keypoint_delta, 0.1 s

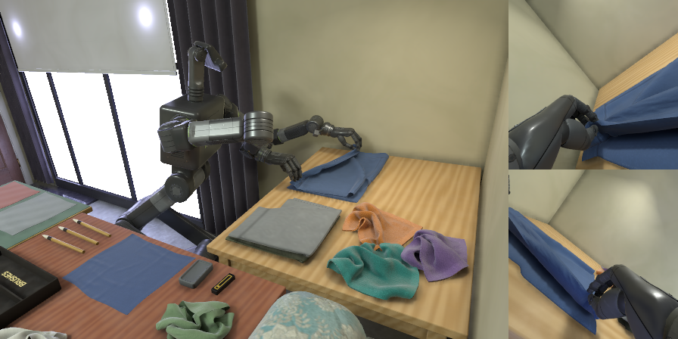R 127 593 1268, 47 84 -26, 74 -54 -40, 0, tips 16 49 120, 23 59 126, 4 55 125, -12 50 122, -28 51 109. L 429 592 1528, 50 84 -22, -77 55 34, 0, tips 15 -49 120, 22 -60 126, 2 -59 126, -13 -51 122, -28 -53 109. Base. Camera 1413, -3 40 92, 100 7 0

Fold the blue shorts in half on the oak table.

R499500500502500500502500500t503521487i497479490m500493495r499503501l499504501 L500500500501500501501500501t505479487i497522491m503510494r500497500l500497501 B500500500
